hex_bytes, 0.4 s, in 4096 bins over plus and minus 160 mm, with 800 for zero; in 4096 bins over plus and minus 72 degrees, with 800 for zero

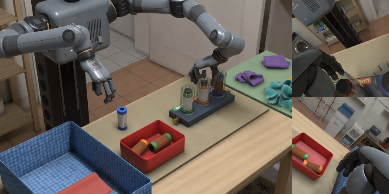R -157 913 1441, 0 100 0, 65 0 -76, 48, tips 17 14 123, 26 79 125, 6 79 125, -13 40 67. L 229 1012 1696, 0 100 0, 93 0 -36, 50, tips 16 -12 124, 26 -78 125, 6 -78 125, -13 -42 57. Base. Camera 1990, 0 54 84, 100 1 0

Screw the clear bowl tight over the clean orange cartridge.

8008008008008008008088008008008008008008008008008008008007FF7FB8038037FA97EA228108097FF8008008008008008007FD7E97EB800800800
